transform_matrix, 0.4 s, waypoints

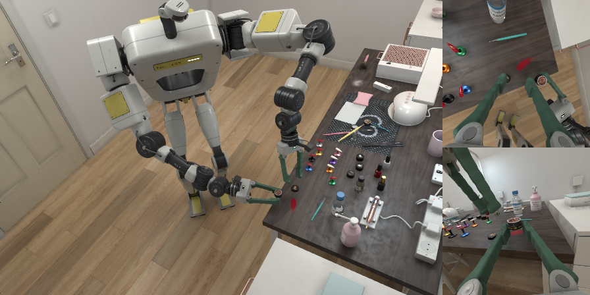R 689 251 791, 51 86 0, 86 -51 0, 30. L 658 328 849, 33 -4 -94, 28 -95 14, 44. Camera 1503 -37 1927, -71 8 -69, 23 96 -12
right matrix: -0.002 0.858 0.513 0.689 -0.002 -0.513 0.858 0.251 1.000 0.000 0.003 0.791; gripper: 0.030
left matrix: 0.902 0.279 0.329 0.658 0.308 -0.951 -0.038 0.328 0.302 0.136 -0.944 0.849; gripper: 0.044

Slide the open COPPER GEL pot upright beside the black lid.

right matrix: 0.002 0.855 0.519 0.689 0.003 -0.519 0.855 0.252 1.000 0.000 -0.003 0.790; gripper: 0.000
left matrix: 0.844 -0.262 0.467 0.682 -0.192 -0.962 -0.193 0.279 0.501 0.074 -0.863 0.848
